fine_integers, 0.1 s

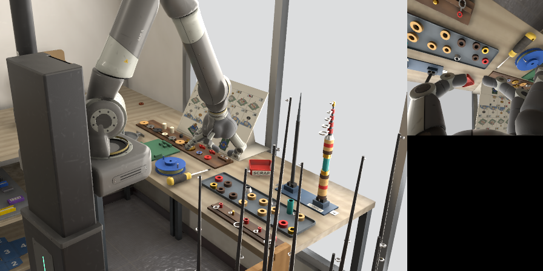R 484 -60 165, 34 15 -93, -27 96 5, 30, tips 0 -29 158, 30 124 157, 0 25 160, -30 124 157. Base. Camera -603 -1043 856, 65 65 -39, 71 -70 1
48403,-5994,16505,-3676,27476,1459,3015,0,-2876,15829,3034,12434,15698,0,2469,15964,-3034,12436,15697,0,0,0

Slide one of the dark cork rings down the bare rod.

48550,-6802,15603,-3774,27293,1540,3148,0,-2881,15819,3034,12386,15672,0,2679,16016,-3034,12387,15671,3,0,-2
